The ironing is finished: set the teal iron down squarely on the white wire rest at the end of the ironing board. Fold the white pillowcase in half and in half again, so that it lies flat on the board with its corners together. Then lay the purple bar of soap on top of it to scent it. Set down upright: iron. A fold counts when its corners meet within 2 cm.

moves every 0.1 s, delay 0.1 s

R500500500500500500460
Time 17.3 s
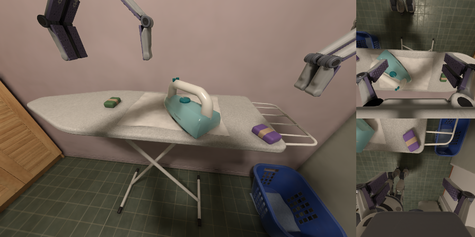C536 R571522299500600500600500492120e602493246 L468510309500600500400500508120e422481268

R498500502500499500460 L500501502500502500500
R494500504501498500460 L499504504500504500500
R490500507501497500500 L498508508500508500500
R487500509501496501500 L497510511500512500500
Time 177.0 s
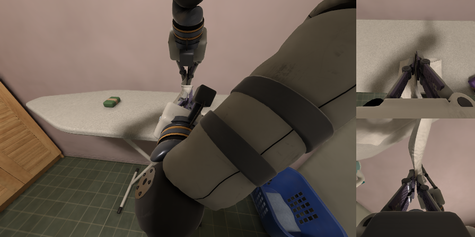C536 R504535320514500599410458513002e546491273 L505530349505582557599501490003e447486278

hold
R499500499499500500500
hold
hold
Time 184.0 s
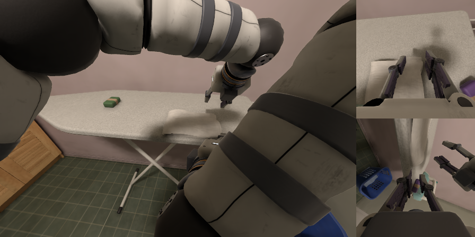C536 R527558303545537581503409540018e547490273 L531546345503576564599507488047e467497282

L450491496485499499500e455494507
L448495496485499500500
L454496497487499501500
L462497497488500501500
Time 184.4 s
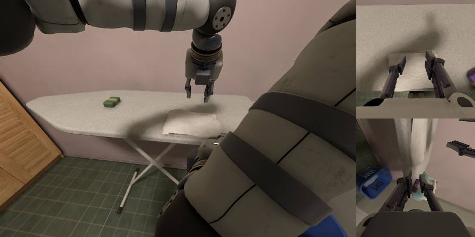C536 R527558303545537581503409540018e547490272 L512541344505587549599501487047e449494284

L474499497491500501500
L483499499494500501500
L491500500
hold
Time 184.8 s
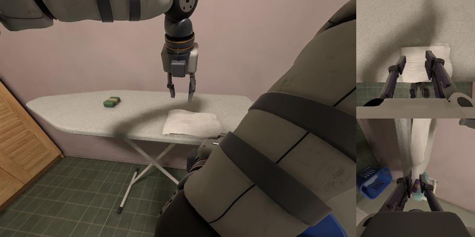C536 R527558303545537581503409540018e547490273 L500540343505592538599500487047e440494285

hold
hold
R500498501498500502500 L498500500
R501496503496499503500 L496500500500499500500
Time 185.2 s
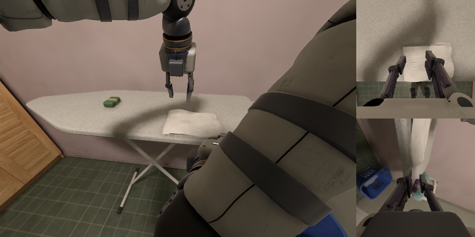C536 R527558303545538581503409541018e547490273 L499540343504593537599500487047e440494285

R502494505493498505500 L495499500
R502492507490497507500 L496500501499500500500
R502490510488497508500 L496500501
R502489511486497509500e546503493 L496500500
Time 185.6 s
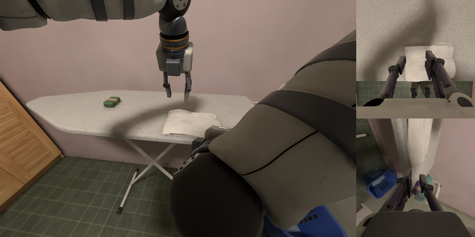C536 R527555306539551577509415552018e557488271 L497540343504593537599500488047e439494285

R502488511485497510500e547512497 L495499500
R502488511485496510500e544518500 L494499501
R502492513485496509500e534517500 L493500501
R502496514485496508500e523514499 L492500501499500500500
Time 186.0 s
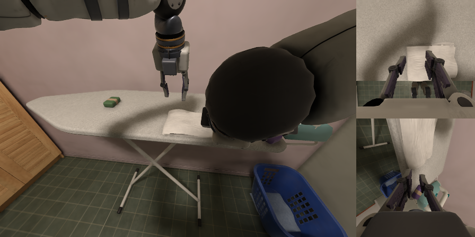C536 R528550310527571565517430569018e576492269 L495540343504593537599500488047e437494285

R500500515484496506500e515513502 L492499501
R500502515483496505500e508513506 L492498501499499500500
R499504516483496505500e504513508 L492499501
R499505516484496505500e501513509 L492500501499500500500
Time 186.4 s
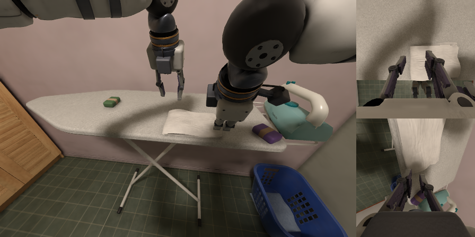C536 R528550317516587546519451585018e583497270 L492539344504593536599500488047e435494285

R499505515483496505500 L493500501
R499503515483496505500 L494498501499500500500
R499504515484496505500 L496500500
R499504515484497505500 L496500500
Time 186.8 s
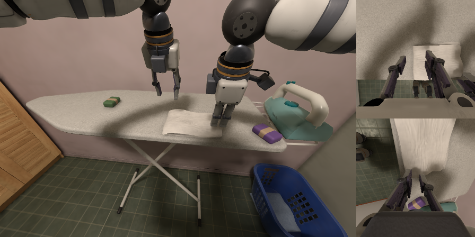C536 R528552323507597523516476596018e582502274 L489539344504594535599500488047e433494284

R499504513486497504500 L496500500
R499503511489497503500 L496499501
R500502508492498503500 L497500500
R500501505495499502500 L497500500
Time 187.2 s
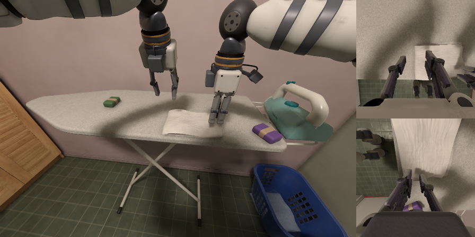C536 R528553328501600503513497599018e576507279 L487539344504594534599500488047e431494284

hold
hold
R500500500500500500500
L500500500
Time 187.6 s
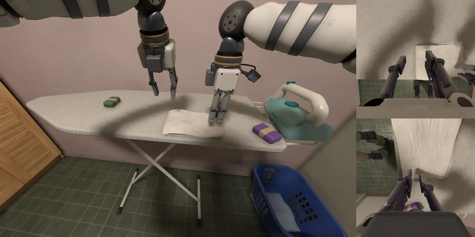C536 R528554329499600500512500599018e574508281 L487539344504594534599500488047e431494284

hold
R500503502
R501508506500500499500
R502511509
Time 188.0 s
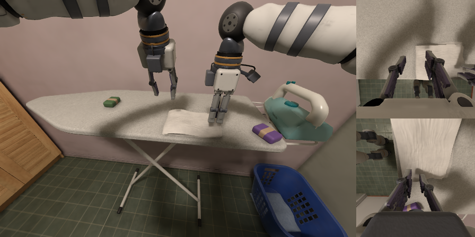C536 R528554330499600500512500599018e574508281 L487539344504594534599500488047e431494284

R502511509
R501510508
R500509506
R500507505
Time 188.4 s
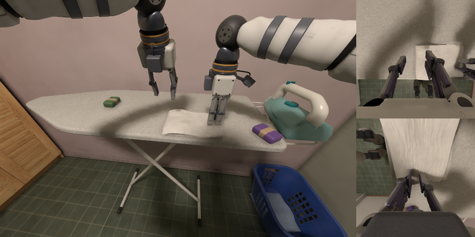C536 R528559333500600499512501599018e572510282 L487539344504594534599500488047e431494284

R500506504
R500506504
R500506504
R500505504
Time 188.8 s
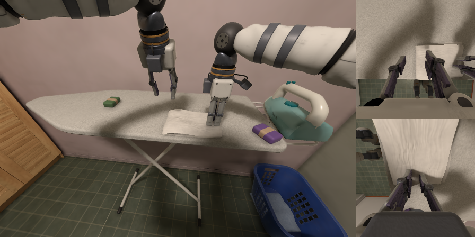C536 R528562335500600500512500599018e571512283 L487539344504594534599500488047e431494284

R500504504
R500503503
hold
R500501501
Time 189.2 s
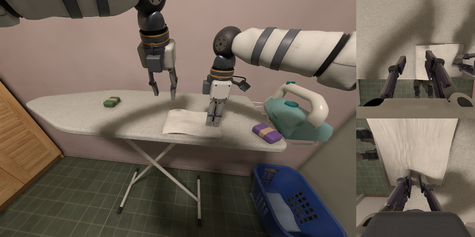C536 R528563336500600500512500599018e570513284 L487539344504594534599500488047e431494284

hold
hold
hold
R500501503
R500500506
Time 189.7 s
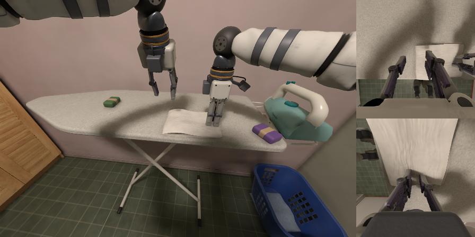C536 R528563337500600500512500599018e570513284 L487539344504594534599500488047e431494284

R501497505
R501493503
R501486501
R501480499
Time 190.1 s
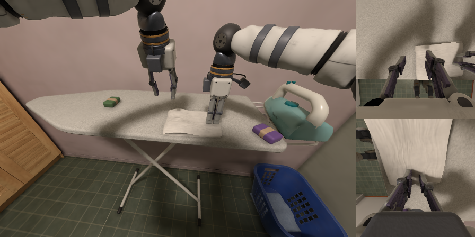C536 R529561338500600500512500599018e568512284 L487539344504594534599500488047e431494284

R500481499
R501485499
R500493500
R500497500
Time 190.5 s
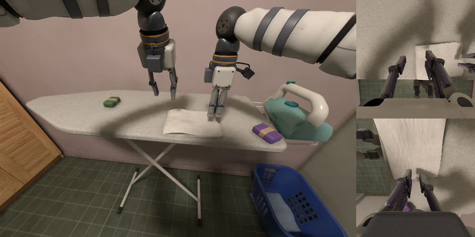C536 R529554338500600500512500599018e567509283 L487539344504594534599500488047e431494284

hold
hold
R505500498500498499540 L494498499499499500500
R510499496500496499540 L486496498498499501500
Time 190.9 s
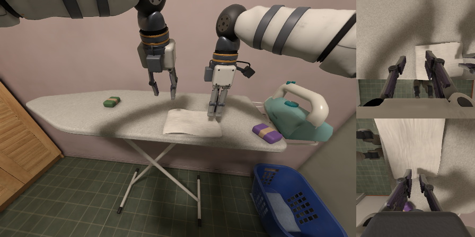C536 R529554338500600500512500599018e566508283 L486539344504594534599500488047e431494284

R516498493500494499540 L477493496497500501500e484502498
R521497491500491498540e521501494 L470491495497501500500
R528496488500488497540 L461488494496500500500
R534497485500486496540 L455487492495500501500
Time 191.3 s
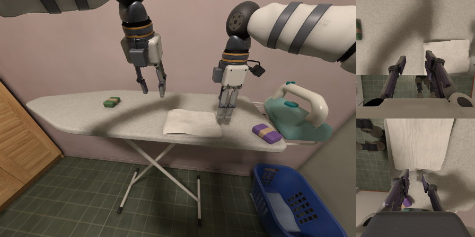C536 R537553335503600501501499600043e573508281 L476536342504595531599500488047e424495283

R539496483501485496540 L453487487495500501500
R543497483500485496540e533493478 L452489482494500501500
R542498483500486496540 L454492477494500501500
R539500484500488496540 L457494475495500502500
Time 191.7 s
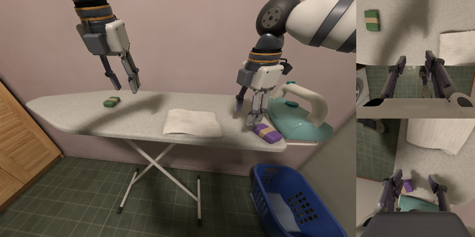C536 R553551327508600503480499598071e587506274 L456530336503597524599499488047e412495277

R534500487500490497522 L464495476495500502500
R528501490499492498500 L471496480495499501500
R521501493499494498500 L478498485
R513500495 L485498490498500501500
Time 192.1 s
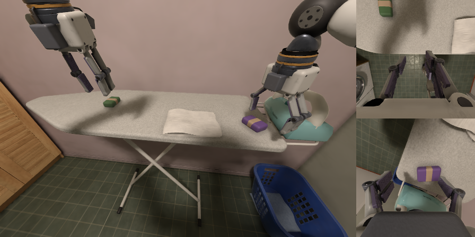C536 R566551322510599505466499594104e597506265 L442529327502598518599500489047e400496270

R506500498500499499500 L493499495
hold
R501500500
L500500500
